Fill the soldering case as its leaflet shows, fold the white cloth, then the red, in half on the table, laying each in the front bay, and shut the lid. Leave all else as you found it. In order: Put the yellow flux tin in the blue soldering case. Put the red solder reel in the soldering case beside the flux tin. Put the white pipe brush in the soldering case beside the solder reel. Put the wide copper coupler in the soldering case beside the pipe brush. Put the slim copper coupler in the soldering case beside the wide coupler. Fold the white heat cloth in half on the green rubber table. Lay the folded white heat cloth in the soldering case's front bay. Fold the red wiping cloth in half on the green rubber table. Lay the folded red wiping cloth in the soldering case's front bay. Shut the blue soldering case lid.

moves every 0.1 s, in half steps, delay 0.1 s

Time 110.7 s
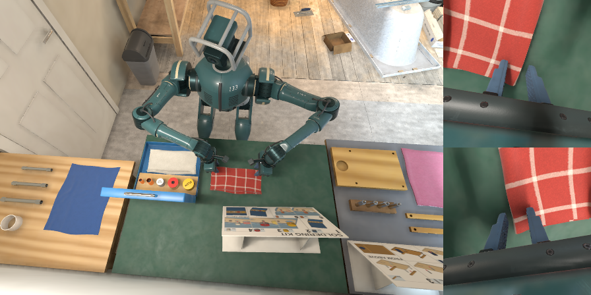C563 R490765350525597499496500400030e411706387 L539766347474597502505500600030e611699393

R500504500
hold
R500504500502500499500
hold
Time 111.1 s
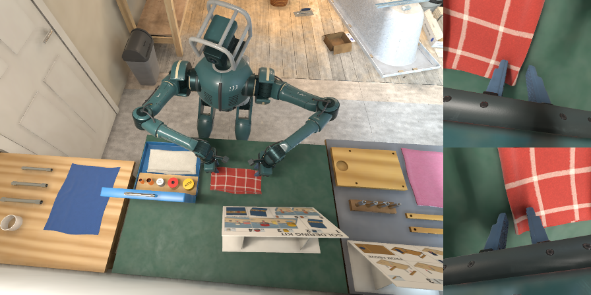C563 R490766350526597499495500400030e411706387 L539766347474597501505500600030e611699393

R500504500502500499470 L500506500500500500470
hold
R500504500501500502500
hold
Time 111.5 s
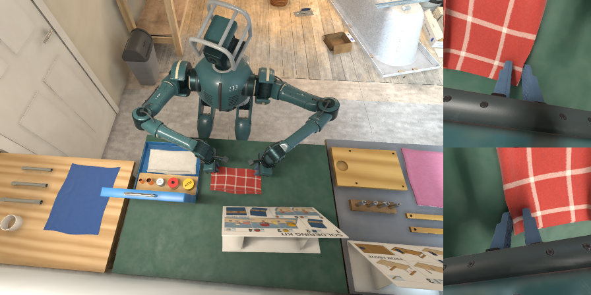C563 R490766349526596498495500400010e411706387 L538766347474597500504501600008e611699393

hold
hold
R499504498
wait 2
R500480496 L502480499
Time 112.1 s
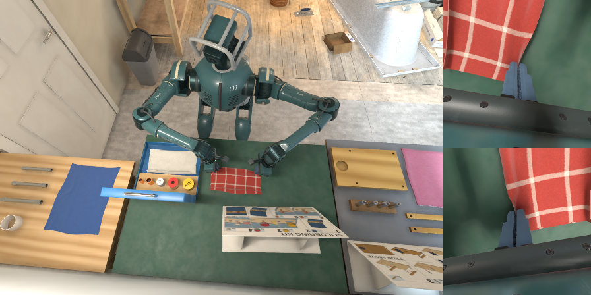C563 R490766350526597499496500400002e411706387 L538766347474597500505501600002e611699393

R498452494e505470504 L502454496
R500426496 L500426496
R499412498 L499412498
R499406498 L500404500e494466509
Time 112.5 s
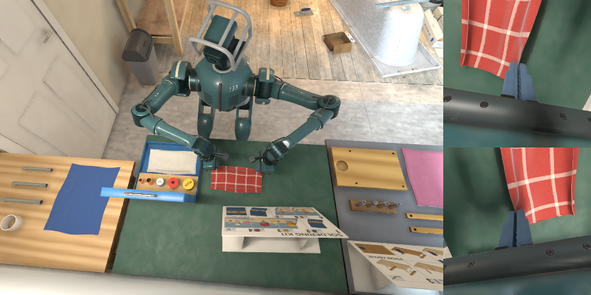C563 R490751349526597499495500400002e412698388 L539752347474597501505501600002e611695394

R500402500 L500402500e491464508
R500400500 L498400501e487464506
R497404499 L497402502e483464503
R477414501 L476412503503502501500e471460495
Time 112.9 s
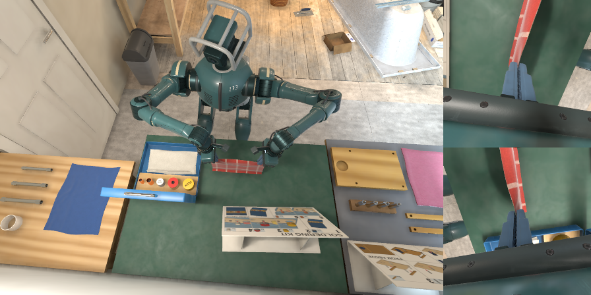C563 R490729349526597499496500400002e414689391 L538730347474597501504501600002e609687396

R451428505 L450428503
R424458508500502500500 L423456506
R408486511 L405484508
R402500510500502500500 L400498506498502501500
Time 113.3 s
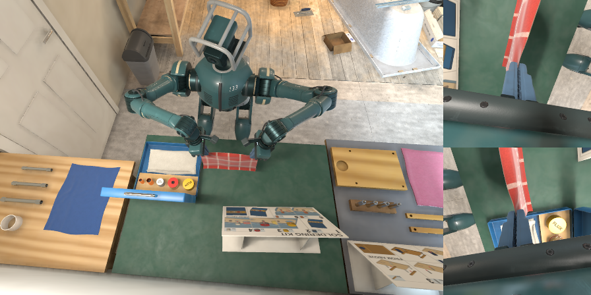C563 R475719351526597499495500400002e404687397 L523720348475597502505499600002e597680391

R400502511 L398500508e432474472
R401502513501502502500e438512544 L399500509e428474472
R400502511e443512545 L401500508500502500500e425480474
R402502510e446516546 L401502508e421484476
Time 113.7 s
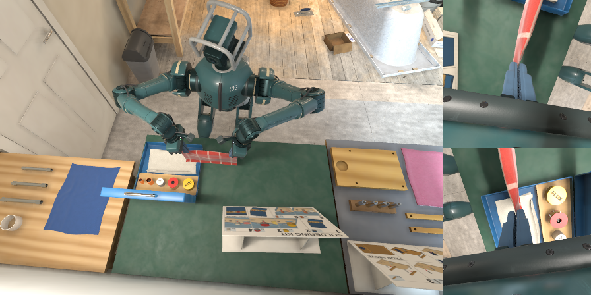C563 R453719353526597498493500400002e390690406 L501720350475597502507500600002e581674384

R402502510500502500500e451518545 L399500509501502502500e418488479
R402500510 L399500509e416492482
R400500511 L401500508498502501500e413496486
R400502511501502502500 L401500508e411500490
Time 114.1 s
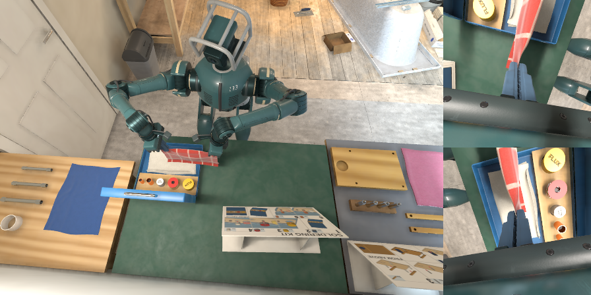C563 R431720356526597498492500400002e380694417 L479720352475597502508500600002e562672380

R402502510 L401500508501502502500e407502495
R402500510500502500500 L401500508501502502500
R408500508500502500500 L407500507
R444502505 L444502505
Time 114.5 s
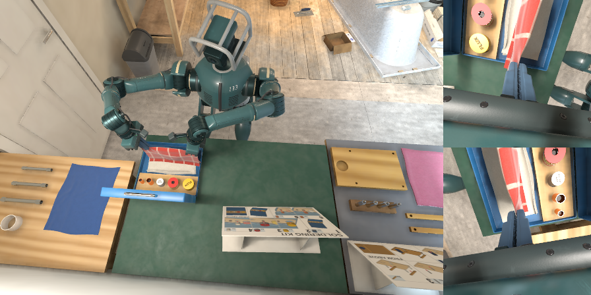C563 R409720358526596498491500400002e374698425 L457720354475597503509499600002e541674380

R482502502 L482500502
L502498499
hold
R500500500
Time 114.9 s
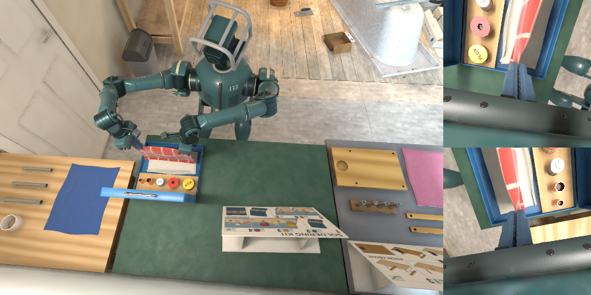C563 R407720359526597498491500400002e373698425 L455720354474597503509500600002e539674381

hold
hold
hold
hold
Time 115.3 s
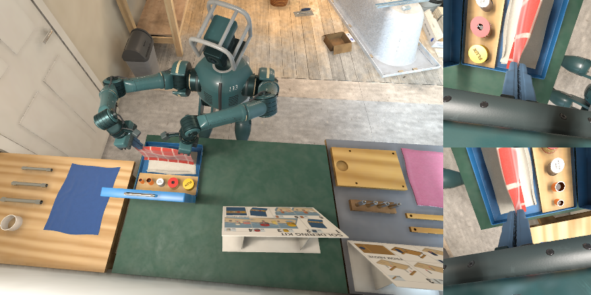C563 R407720359526597498491500400002e373698425 L455720354474597503509500600002e539674381

hold
hold
hold
hold
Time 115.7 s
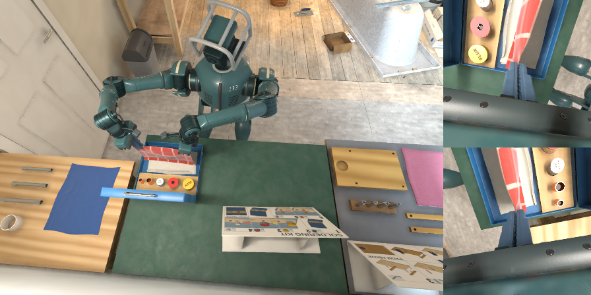C563 R407720359526597498491500400002e373698425 L455720354474597503509500600002e539674381

R499518472 L501522478
R496540446 L503546460500498500500
R496558448 L504562462
R496560472 L502564477
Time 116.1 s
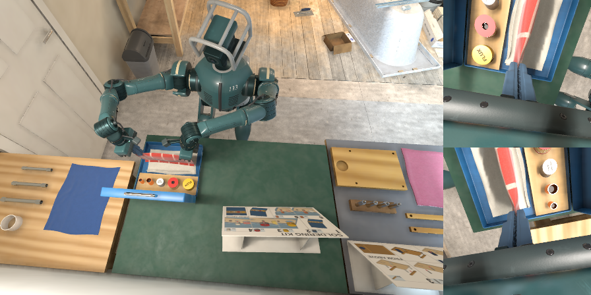C563 R406728350526597498491501400002e376700420 L456729348474597503508499600002e539679377

R499558503 L500560504
R503556527 L501556528
R504548540 L504548540
R504544544 L504544544
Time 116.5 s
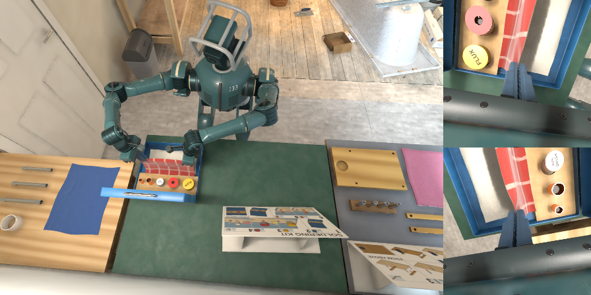C563 R406740354525597497490500400002e372706425 L456741352474597502508500600002e542682375

R506544546e478514544 L502544544e508492505
R504546547 L502544544e503492505
R503544546 L503544546e504496502
R503544543 L503544543e502498499
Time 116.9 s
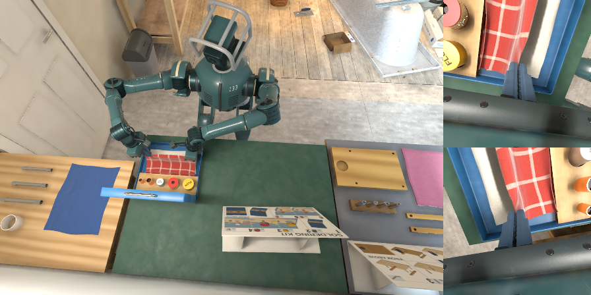C563 R407750364525597497490500400002e368710435 L457751362474597502508500600002e543680376

R503542538 L501542539500500500500e497500499
R504540533501500497500 L503540534
R503538531 L502538529
R503534527 L500534526
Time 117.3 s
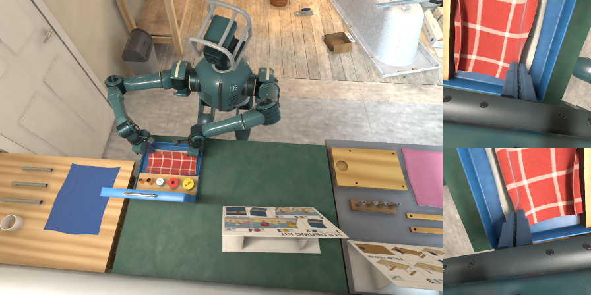C563 R408759372526597498490500400002e365713442 L458760370474597502508500600002e542681376

R501520516 L501522516
R502508506
L500500500
hold
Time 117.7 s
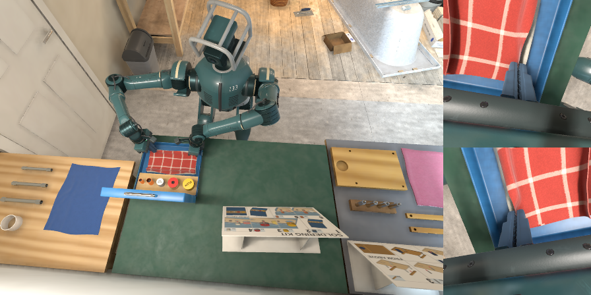C563 R408762374526597498490500400002e365714444 L458763372474597502508500600002e542681376

R500498500500500500515 L498500501500500500515
hold
R498500501 L499498503
R500500514 L500498514
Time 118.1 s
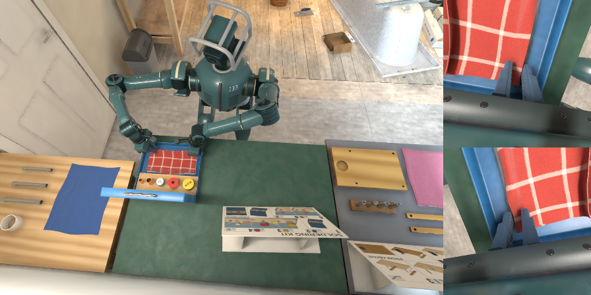C563 R408762374526597498490500400017e365714444 L458763372474597502508500600017e542681376

R502494525 L502492525
R501466516 L502464518
R500436500 L501434502
R498420482501500502500 L500416481
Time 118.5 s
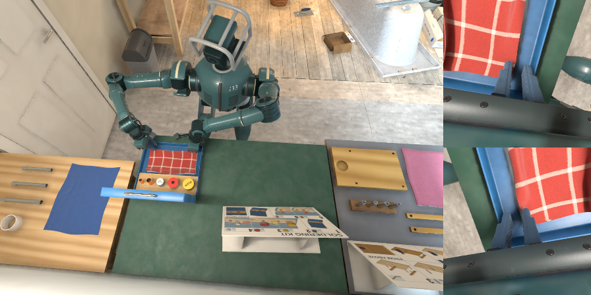C563 R408754377526596497490500400017e365713446 L458755375474597502508500600017e543677378

R497414469501500502517 L503410467500500500513
R500414455498500501500 L525416465
R504414446492500503500e518458451 L552428470
R512420433482500505500e521458454 L579452479
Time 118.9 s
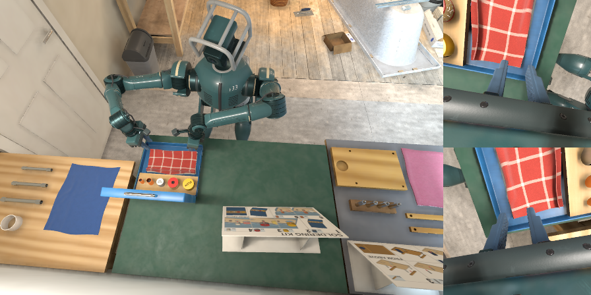C563 R408735368525597495490498400034e368706436 L463737368474597502508500600030e551673379

R517426426473500505500 L598476490e591488513
R521432421468502506500 L604488496e596492517
R521430418465502505500 L604490496499502498500e597502519
R521430418465502505500 L606490495e598508523
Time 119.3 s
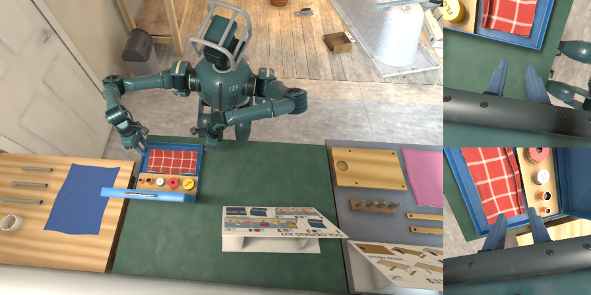C563 R413719351521594474490475404034e373699427 L485732367474596502509500600030e573672383

R520430416465502505500 L607490496e596514529
R521428418467500507500 L607488496e592520534
R520428419467500507500 L598490497e583522535
R520428419465502505500 L560494498
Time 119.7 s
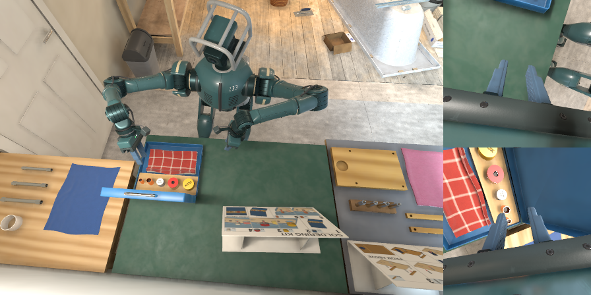C563 R417703332517586451491452413034e379692419 L508730366474596502509501600030e593676390

R520428419465502505500 L519498500
R520428419465502505500
R521426418465502505500
R522426420467502507500
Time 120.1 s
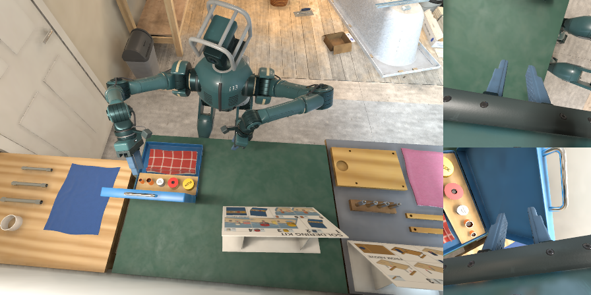C563 R422687315512571431493431428034e388687411 L510729366474597502509500600030e595677391

R521432425468502506500
R512456455481500503500
R502486485
R497500499497500499500
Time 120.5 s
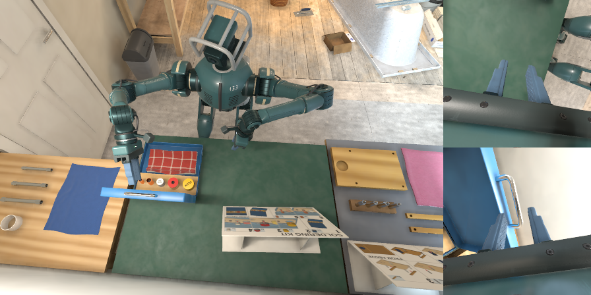C563 R424678304510561422494422438034e394684406 L510729366474597502509500600030e595677391

R500502500
R501504497500500500492
R503516482
R507528467
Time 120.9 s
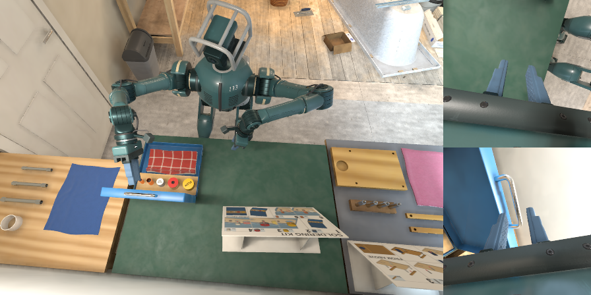C563 R425679303510561421494422438026e394685405 L510729366474597502509500600030e595677391

R508530464
R505524471
R503520475
R504520476
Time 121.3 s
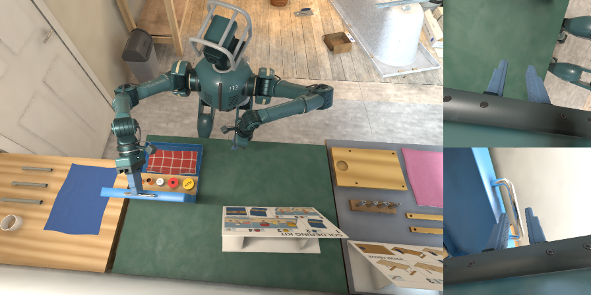C563 R426685296510561422494422438026e398687401 L510729366474597502509500600030e595677391

R502512485
R501502494498500501500
hold
R500500500500500500481
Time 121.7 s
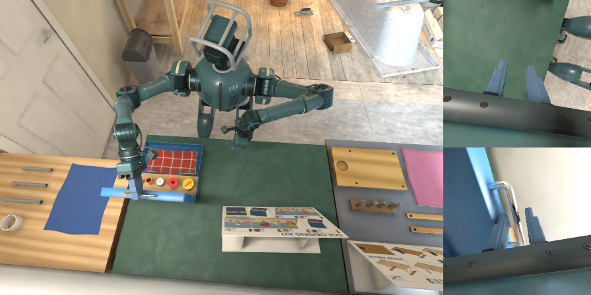C563 R426687294510561421495421439026e399688400 L510729366474597502509500600030e595677391

hold
hold
hold
hold
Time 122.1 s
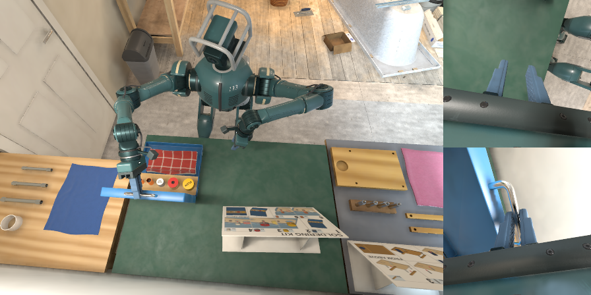C563 R426687294510561421494421438010e399688400 L510729366474597502509500600030e595677391

hold
R499498498498500501497
R499498498498500501497
R499498498498500501497
R500498500500500500497
R500498500500500500497
R500498500498500501497
R499498498498498501497
R499498498498498501497
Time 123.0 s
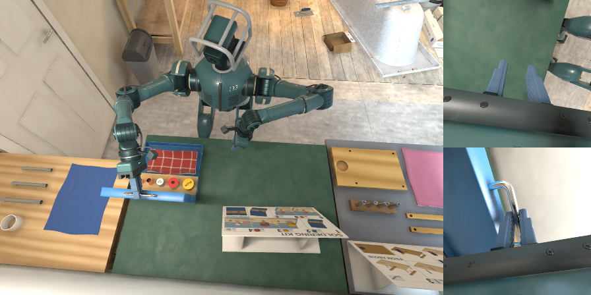C563 R426687294510561421493421439010e398688400 L510729366474597502509500600030e595677391

hold
hold
R502494518504500502500
R502490541508500502500
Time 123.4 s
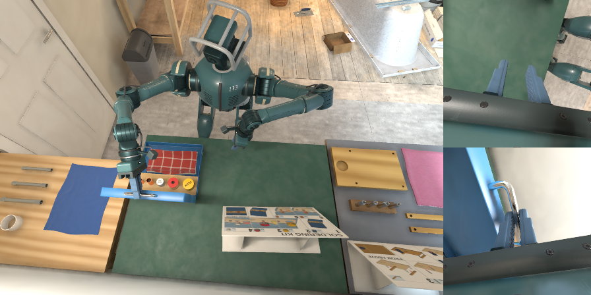C563 R426687295510561422494422438010e398687401 L510730366474597502509500600030e595677391

R506488565512498500500
R506490581514498500500
R508496595517500501500
R509502601519500500500e465488546
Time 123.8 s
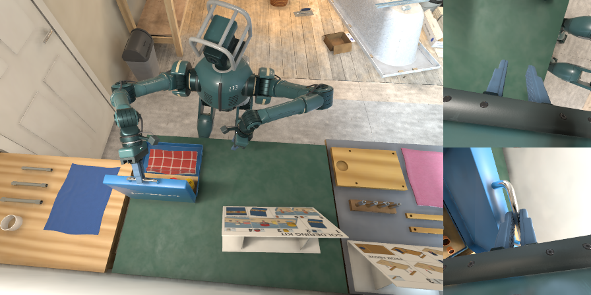C563 R428684312511568428493428431010e391685408 L510729366474597502509500600030e595677391

R509512603519498500497e465492546
R509520601521498499500
R508528599521500499500
R509534596521500499500
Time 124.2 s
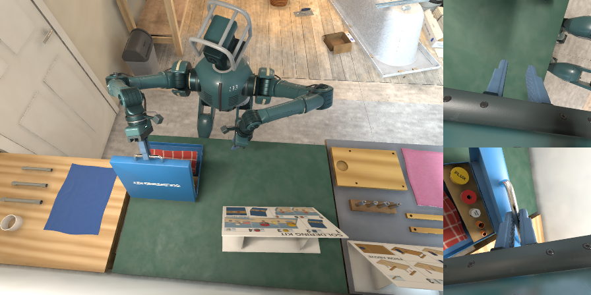C563 R430687335512577437492438422010e383685418 L510729366474597502509500600030e595677391

R509542596521500499500
R509548593521500499500
R509554589521500499500
R508560585521500499500e475518535
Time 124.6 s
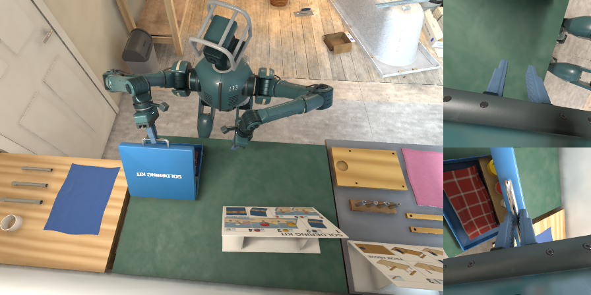C563 R431696355512585448492449414010e377689426 L510729366474597502509500600030e595677391

R508566580519500497500e476520537
R508570576519500497500
R507574571521500496500
R507578567521500496500
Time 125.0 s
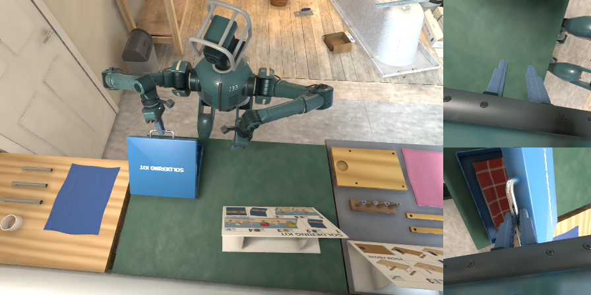C563 R433711372513591461492461408010e371695434 L510729366474597502509500600030e595677391

R507584560519500497500
R505586553519502497500
R506588546518502495500
R504586540518502495500e487528525
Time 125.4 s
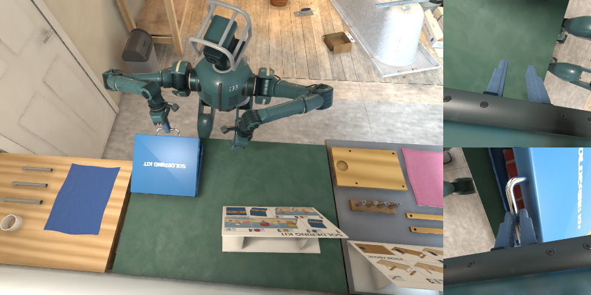C563 R434731384514595474491475404010e368703439 L510729366474597502509500600030e595677391

R503580531517500497500
R503572524515500498500
R502562518512502497500
R503552512511502498500
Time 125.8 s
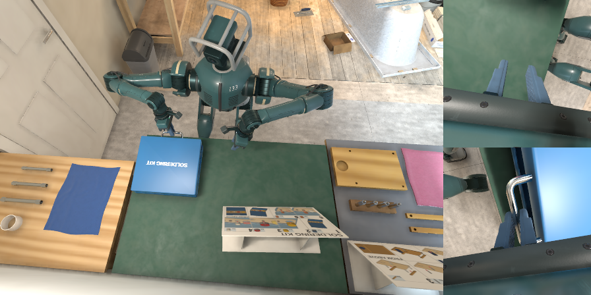C563 R434747389516597484491485401010e366708442 L510730366474597502509500600030e595677391

R502538511509502499500
R503526508506502498500
R502520506506500498500
R502514506 L501500502
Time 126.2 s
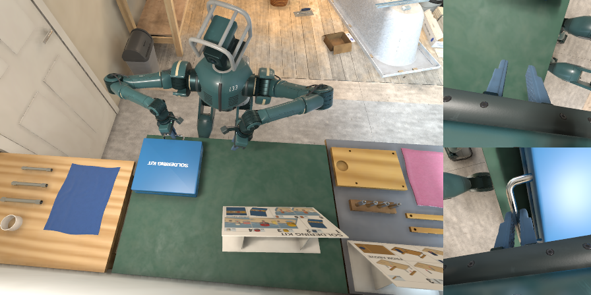C563 R434755390516598488491489401010e366710441 L510730366474597502509500600030e595677391

hold
hold
hold
R502502503502502499514
hold
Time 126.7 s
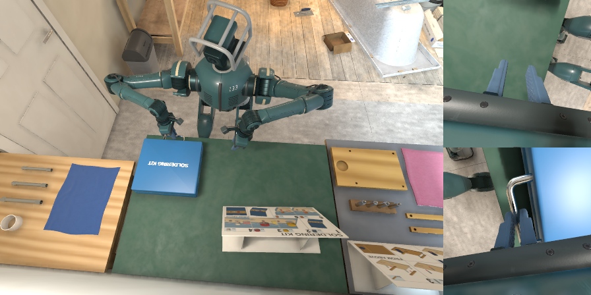C563 R434755390516598488491490401011e366710441 L510730366474597502509500600030e595677391

hold
R500500500
R498490501
R495470503
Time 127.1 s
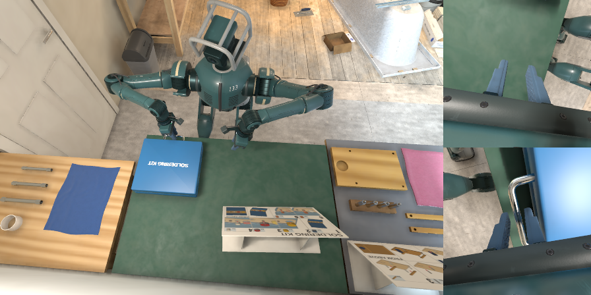C563 R435755391516598489491490401024e366710442 L510730366474597502509500600030e595677391

R492456503
R492452503
R494442502
R497428502501500502500e506468494
